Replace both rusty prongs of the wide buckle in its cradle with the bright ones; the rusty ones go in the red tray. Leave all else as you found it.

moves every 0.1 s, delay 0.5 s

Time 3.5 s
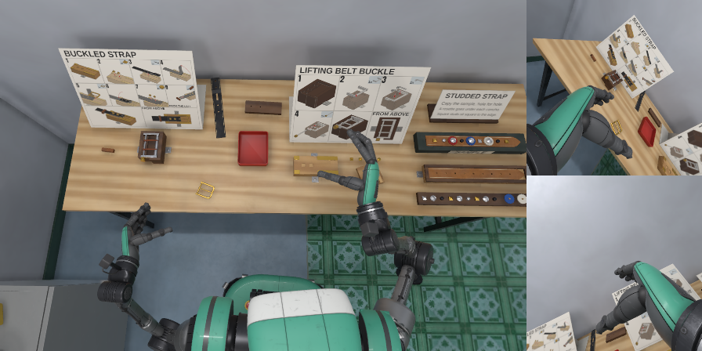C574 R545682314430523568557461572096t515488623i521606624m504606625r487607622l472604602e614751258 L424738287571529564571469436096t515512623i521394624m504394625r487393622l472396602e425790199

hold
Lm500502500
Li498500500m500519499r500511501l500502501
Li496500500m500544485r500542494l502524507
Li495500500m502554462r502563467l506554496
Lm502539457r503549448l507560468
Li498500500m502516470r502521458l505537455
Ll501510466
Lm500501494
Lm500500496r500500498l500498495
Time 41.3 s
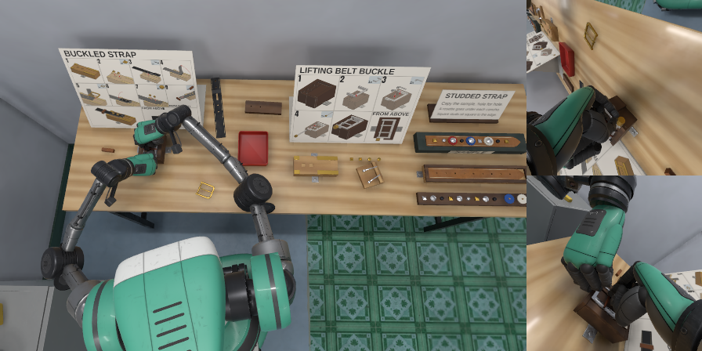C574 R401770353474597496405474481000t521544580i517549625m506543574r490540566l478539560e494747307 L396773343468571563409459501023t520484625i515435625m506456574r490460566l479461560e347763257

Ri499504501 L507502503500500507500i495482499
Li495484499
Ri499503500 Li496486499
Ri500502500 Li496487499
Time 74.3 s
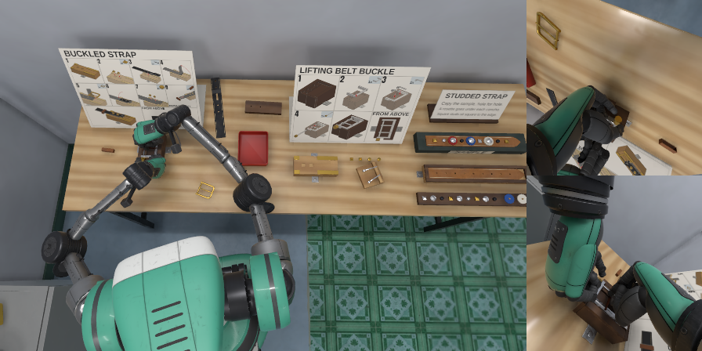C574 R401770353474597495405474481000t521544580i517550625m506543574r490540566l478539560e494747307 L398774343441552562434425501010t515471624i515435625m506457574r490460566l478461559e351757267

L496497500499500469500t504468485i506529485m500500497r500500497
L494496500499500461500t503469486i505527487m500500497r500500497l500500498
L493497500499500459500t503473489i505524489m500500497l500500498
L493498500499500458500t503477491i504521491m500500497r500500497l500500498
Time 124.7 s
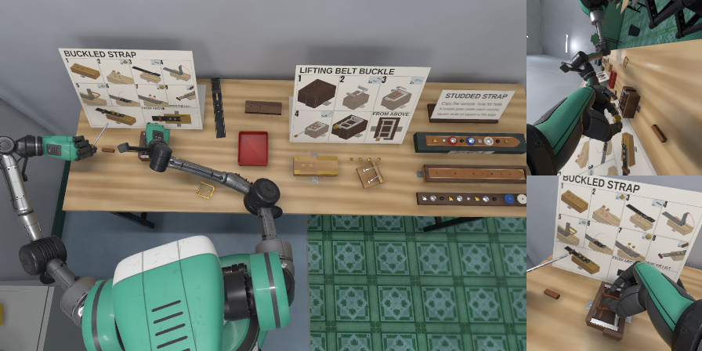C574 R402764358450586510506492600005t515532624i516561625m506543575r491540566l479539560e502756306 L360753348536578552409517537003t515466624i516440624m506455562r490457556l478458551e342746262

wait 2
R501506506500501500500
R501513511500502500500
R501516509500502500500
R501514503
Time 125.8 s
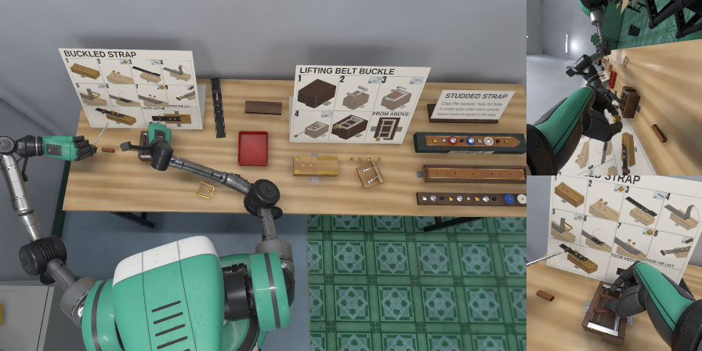C574 R402769361451586510508492599005t515532624i516561626m506543575r491540566l479539560e502758305 L360753348536578552409517537003t515466624i516440624m506455562r490457556l478458551e342746262

Rt500505500i500495500
Ri500495500
Rt499504500i500494500
Rt500504500i501495500
Rt500504500i501495499
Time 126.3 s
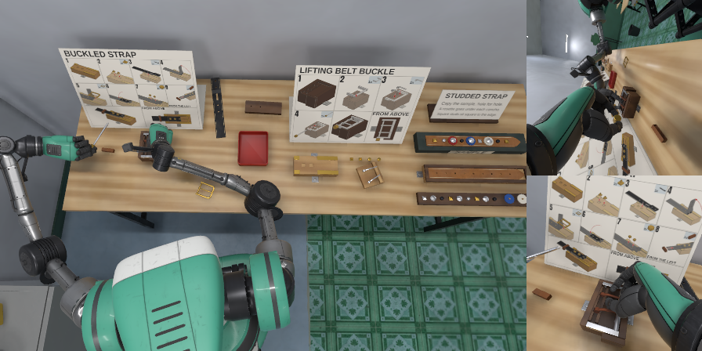C574 R402771361451586511508492599005t515532624i516561626m506543575r491540566l479539560e502759304 L360753348536578552409517537003t515466624i516440624m506455562r490457556l478458551e342746262

Rt500501500i500497499
Rt500505498i501493498m500500498r499500498l500500499
Rm500500497r500500497l500500497
R500498500t500506498i501493498m500500497r500500497
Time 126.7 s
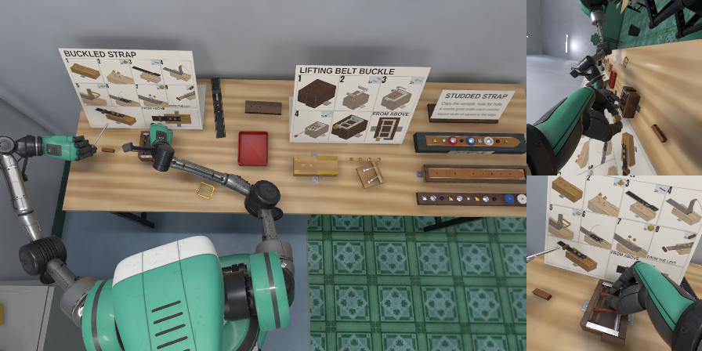C574 R402771361450586511508492599000t515537624i516554626m506543575r491540566l479539560e502759304 L360753348536578552409517537003t515466624i516440624m506455562r490457556l478458551e342746262

R500496499m500500497r500500497l501500497
Rm500500497r500500497
Rt500502499i500497499m500500497l500501498
Rr500501498
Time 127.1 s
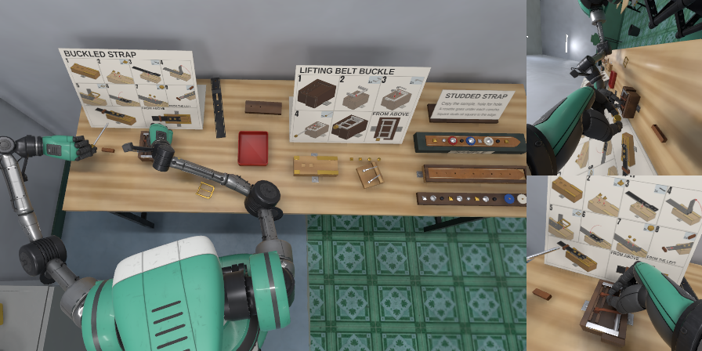C574 R402771361450586511508492599000t515538624i517553626m506544573r490540565l478540558e502759304 L360753348536578552409517537003t515466624i516440624m506455562r490457556l478458551e342746262

hold
hold
R500496500
R500491500
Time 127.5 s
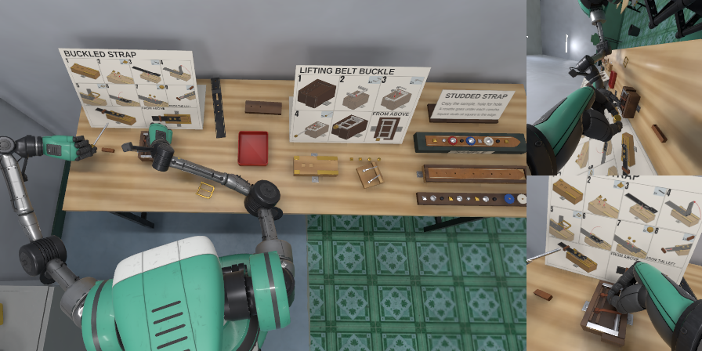C574 R402770361450586511508492599000t515540624i517550625m506544569r490540561l479540555e502758305 L360753348536578552409517537003t515466624i516440624m506455562r490457556l478458551e342746262

R500487500t501504499
R500486500t501505499i501495498m500500499
R500490500l500500499
Rt501503499i501497499
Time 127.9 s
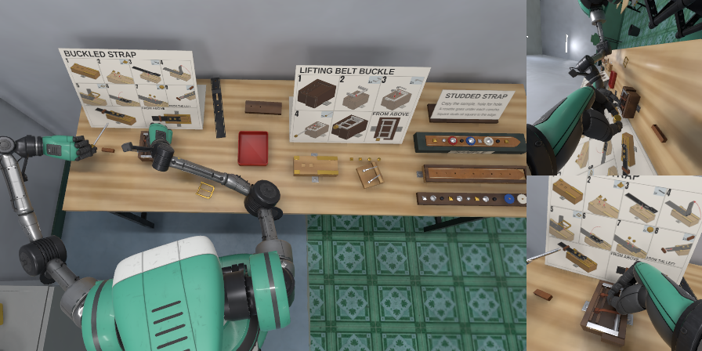C574 R402770361451586511508492599000t515539624i517550625m506544568r490541560l478541555e502758305 L360753348536578552409517537003t515466624i516440624m506455562r490457556l478458551e342746262

Rl501500500
Rm500500501
Ri500496499
Rr500500501
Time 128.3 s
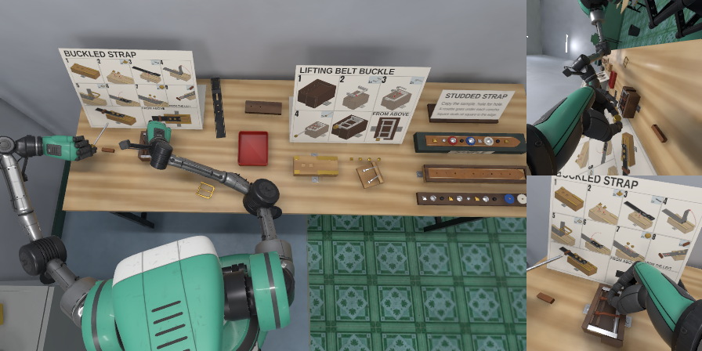C574 R402765361451586511508492599000t515539624i517550625m506544567r490541560l478541554e501756305 L360753348536578552409517537003t515466624i516440624m506455562r490457556l478458551e342746262

hold
Rt500501500i500500499m500500501r500500502l500500501
Rt500496500i499507500m500500504l500499504
Rt501494500i499511500m500500506r499501503
Ri499510500r500500502l500498503
Rr500500502l500500502
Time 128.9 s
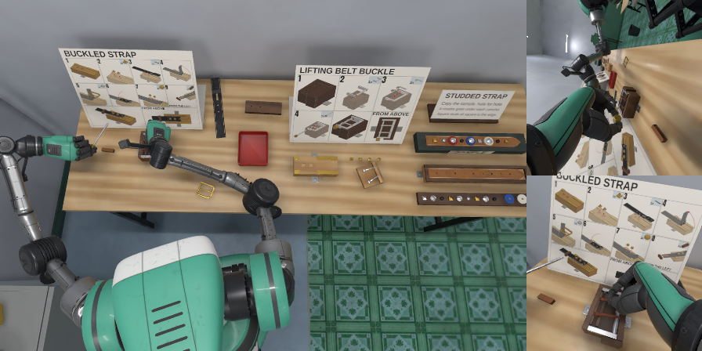C574 R402765361451586511508492599000t515539624i517550625m506544568r490541561l479541554e501756305 L360753348536578552409517537003t515466624i516440624m506455562r490457556l478458551e342746262

R500499498r500500502l500500501
R500498493r500500502
R500498488r500499501
R500499490
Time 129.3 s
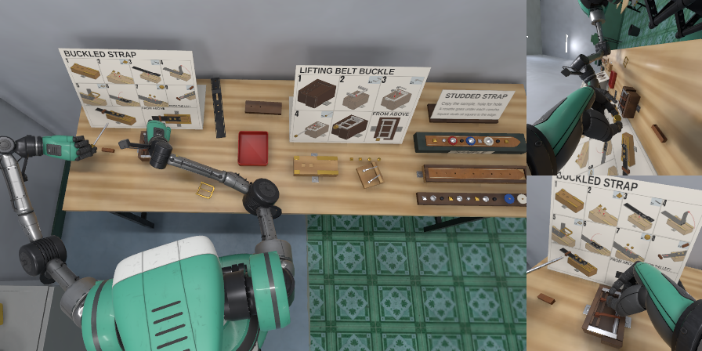C574 R402765361451586511508492599003t515534624i516559625m506543574r490542563l479539558e501756305 L360753348536578552409517537003t515466624i516440624m506455562r490457556l478458551e342746262

hold
hold
hold
hold
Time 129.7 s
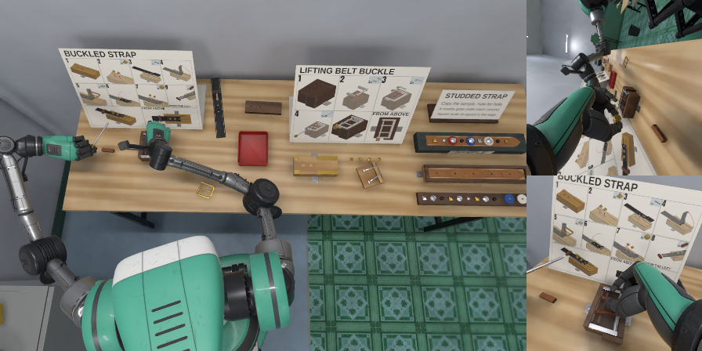C574 R402764359450586511508492599005t516533624i516561626m506544574r490541566l478539559e501757305 L360753348536578552409517537003t515466624i516440624m506455562r490457556l478458551e342746262

R500504505
R500510510e501499501
R501513509
R501512506
R500510502500499500500
R500509500
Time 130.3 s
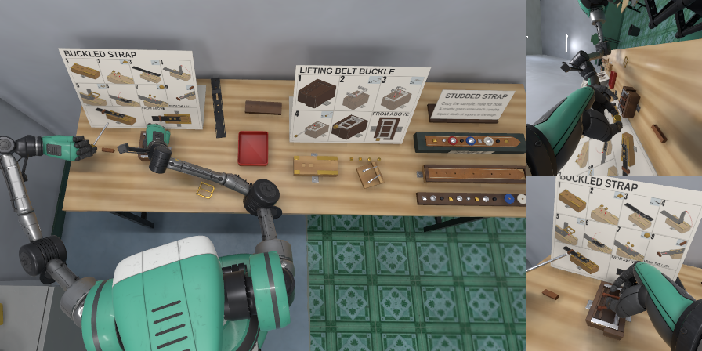C574 R402764358450586511508492599005t516533624i516561626m506544574r490540566l478539559e501757305 L360753348536578552409517537003t515466624i516440624m506455562r490457556l478458551e342746262

hold
R501502500 L500500500
hold
hold
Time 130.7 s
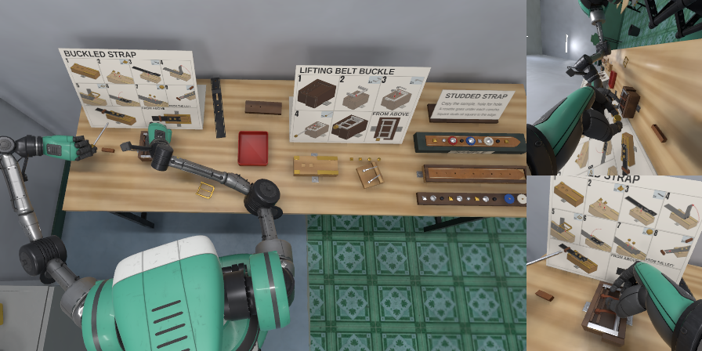C574 R402770361451586510507492599005t516533624i516561626m506544574r490540566l478539559e502758305 L360753348536578552409517537003t515466624i516440624m506455562r490457556l478458551e342747262

hold
hold
hold
R500499499
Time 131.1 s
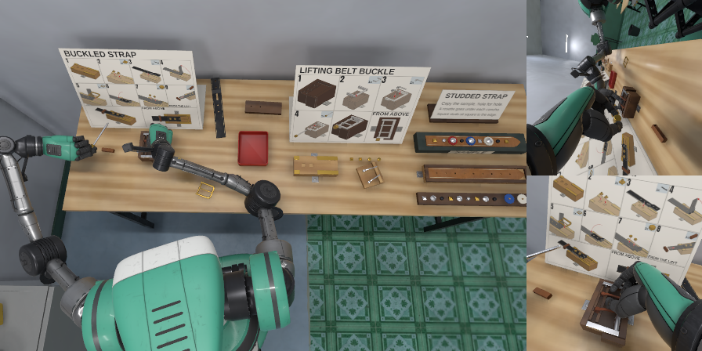C574 R402771361451586510507492599005t516533624i516561626m506544574r490540566l478539559e502759305 L360753348536578552409517537003t515466624i516440624m506455562r490457556l478458551e342747262

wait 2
R500499500
hold
Rt499503501i500495500
hold
Rt500504500i501494500
Rt500506500i501494500
Rt500506500i501494500
Rt500505500i500496499
Rt501504498i501494498m500500499
Rt500506497i501492497m500500497r500500497l501500498
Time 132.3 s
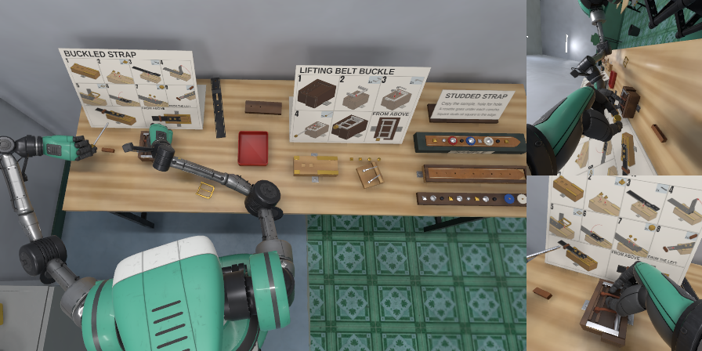C574 R402771361451586510507492599000t515535625i516557626m506544574r490540566l478539559e502759305 L360753348536578552409517537003t515466624i516440624m506455562r490457556l478458551e342747262

R500499500
R500497500i501494498m500500497r500500497l501500497
R500496499t501506498m500500497r500500497
R500497499m500500497l500500498
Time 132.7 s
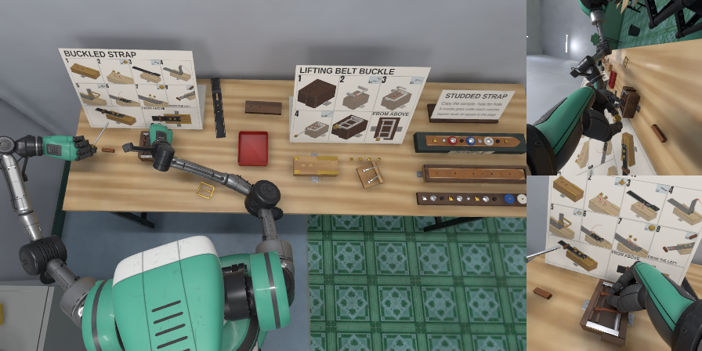C574 R402771361451586510507492599000t515538625i516554626m506544574r490540566l478539559e502759305 L360753348536578552409517537003t515466624i516440624m506455562r490457556l478458551e342747262

hold
Rt501506498m500500497r500501498l500501498
hold
hold
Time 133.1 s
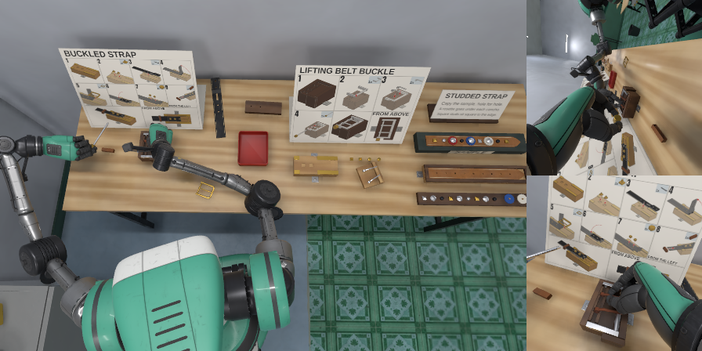C574 R402771361451586510507492599000t515538624i516553626m506544571r490540562l479539557e502758305 L360753348536578552409517537003t515466624i516440624m506455562r490457556l478458551e342747262

R500493499
R501486499500501500500
R506478499500502500500
R512476499500504500500
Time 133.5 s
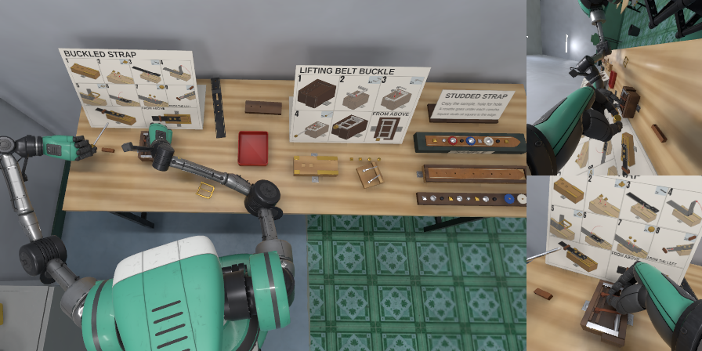C574 R402770361451586510507492599000t515538624i516553626m506544567r490541560l479540554e502758305 L360753348536578552409517537003t515466624i516440624m506455562r490457556l478458551e342747262

R510483500
R504493500
hold
hold
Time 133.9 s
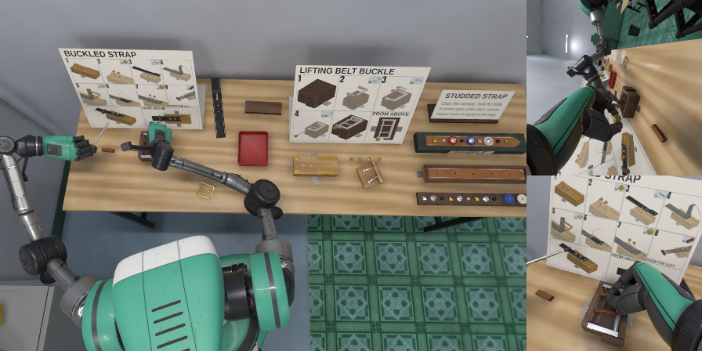C574 R402767361451586510508492599000t515538624i516553626m506544566r490541559l479540554e501757305 L360753348536578552409517537003t515466624i516440624m506455562r490457556l478458551e342747262

hold
hold
Re504492503
Re509481507
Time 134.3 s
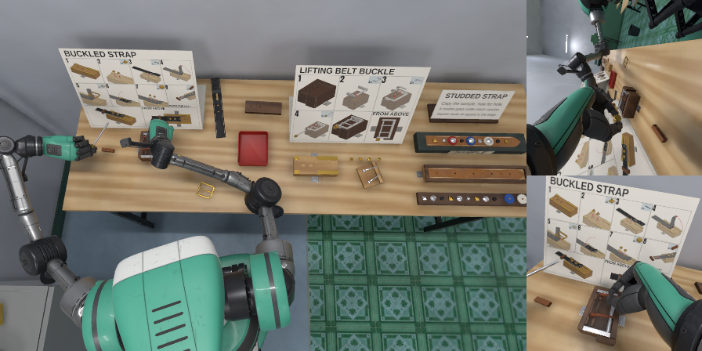C574 R406761361451586512511492599000t515538624i516553626m506544566r490541559l479540554e502755306 L360753348536578552409517537003t515466624i516440624m506455562r490457556l478458551e343747262

Re512474509
Re512472509
R501499500e510472507
R501498500e506480504
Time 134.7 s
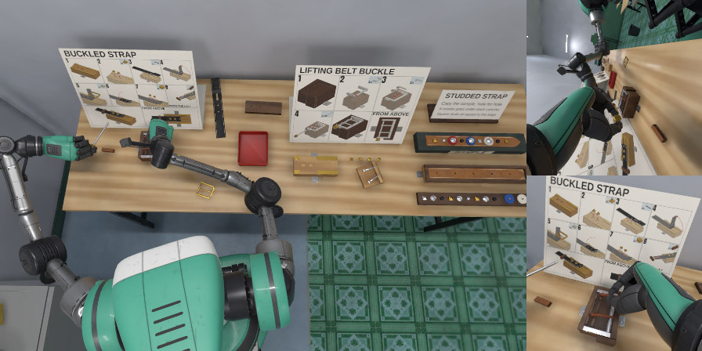C574 R405761361451586512510492599000t515538624i516553626m506544566r490541559l479540554e503754306 L360753348536578552409517537003t515466624i516440624m506455562r490457556l478458551e343747262

hold
hold
hold
R522500500500507500500
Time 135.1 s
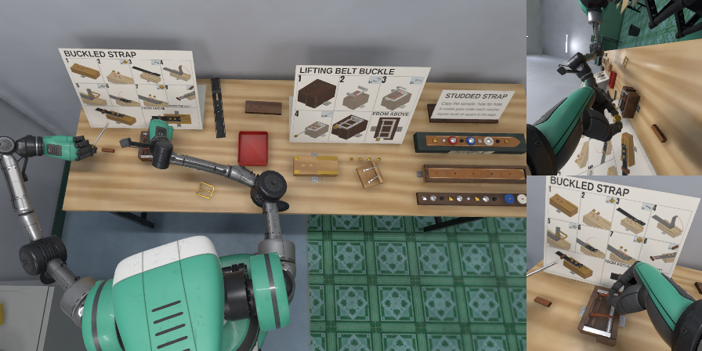C574 R405762361451586512511492599000t515538624i516553626m506544566r490541559l479540554e507744310 L360753348536578552409517537003t515466624i516440624m506455562r490457556l478458551e342747262

R544500500500514499500
R557499500500518499500e535501498
R556499499500518500500e534499497
R555499499500518499500e533500495
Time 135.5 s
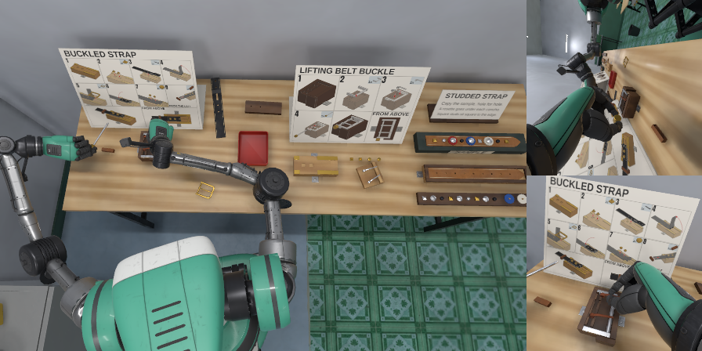C574 R406761361451586512511492599000t515538624i516553626m506544566r490541559l479540554e508741310 L360753348536578552409517537003t515466624i516440624m506455562r490457556l478458551e343746262

R555500499499517499500e531501494
R555499500499518499500e530500492
R555500500499518499500e529501491
R555499500500518499500e528500490
